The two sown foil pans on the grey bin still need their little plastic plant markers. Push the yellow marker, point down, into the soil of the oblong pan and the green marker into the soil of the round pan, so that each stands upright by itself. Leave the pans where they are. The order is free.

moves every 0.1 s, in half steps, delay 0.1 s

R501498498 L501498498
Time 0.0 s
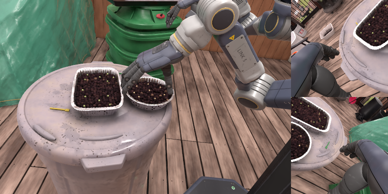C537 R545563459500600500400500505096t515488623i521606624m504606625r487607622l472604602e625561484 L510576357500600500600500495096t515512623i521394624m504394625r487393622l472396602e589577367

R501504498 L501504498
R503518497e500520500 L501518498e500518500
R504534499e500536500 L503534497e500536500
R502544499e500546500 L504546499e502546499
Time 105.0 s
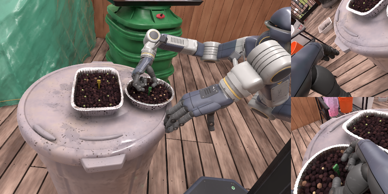C537 R516617413541574447420501439023t517520606i517574607m507544574r490540566l479539559e589593470 L539593343500600500600500495096t515512623i521394624m504394625r487393622l472396602e610591374

hold
hold
hold
hold
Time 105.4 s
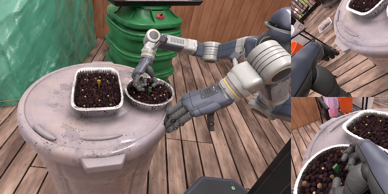C537 R516617413541574447420501439023t517520606i517574607m507544574r490540566l479539559e589593470 L539593343500600500600500495096t515512623i521394624m504394625r487393622l472396602e610591374

hold
hold
hold
hold
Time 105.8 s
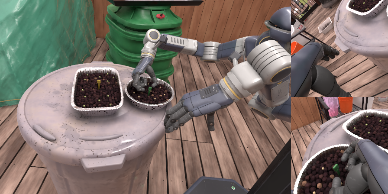C537 R516617413541574447420501439023t517520606i517574607m507544574r490540566l479539559e589593470 L539593343500600500600500495096t515512623i521394624m504394625r487393622l472396602e610591374

hold
hold
hold
hold
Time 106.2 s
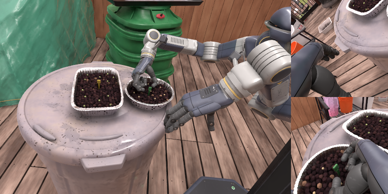C537 R516617413541574447420501439023t517520606i517574607m507544574r490540566l479539559e589593470 L539593343500600500600500495096t515512623i521394624m504394625r487393622l472396602e610591374

hold
hold
hold
hold
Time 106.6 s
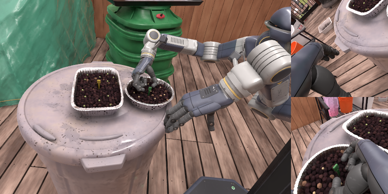C537 R516617413541574447420501439023t517520606i517574607m507544574r490540566l479539559e589593470 L539593343500600500600500495096t515512623i521394624m504394625r487393622l472396602e610591374

hold
hold
hold
hold
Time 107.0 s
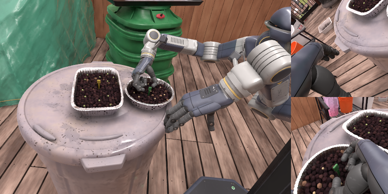C537 R516617413541574447420501439023t517520606i517574607m507544574r490540566l479539559e589593470 L539593343500600500600500495096t515512623i521394624m504394625r487393622l472396602e610591374

hold
hold
hold
hold
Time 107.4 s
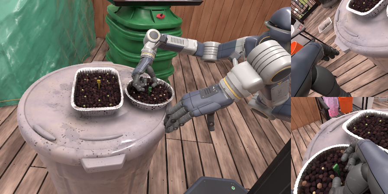C537 R516617413541574447420501439023t517520606i517574607m507544574r490540566l479539559e589593470 L539593343500600500600500495096t515512623i521394624m504394625r487393622l472396602e610591374

hold
hold
hold
hold
